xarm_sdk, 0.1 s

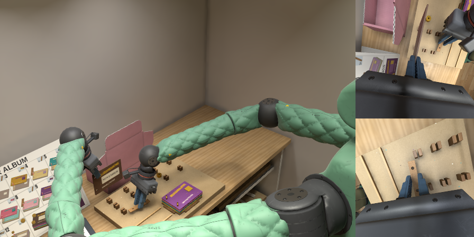R 726 387 873, -6 33 -94, 98 18 0, 17. L 819 513 1008, 10 -33 -94, -95 -30 0, 2. Camera -368 818 1942, 75 -42 -51, -50 -87 -2
right.set_servo_cartesian([726.0, 387.2, 873.0, 179.8, -19.7, 100.7])
right.set_gripper_position(131)
left.set_servo_cartesian([819.1, 512.5, 1007.8, 179.8, -19.9, -72.4])
left.set_gripper_position(19)

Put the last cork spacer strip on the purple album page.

right.set_servo_cartesian([719.1, 380.6, 877.6, 179.9, -19.7, 92.8])
right.set_gripper_position(0)
left.set_servo_cartesian([819.0, 512.7, 1007.9, 179.8, -20.0, -72.4])
left.set_gripper_position(0)
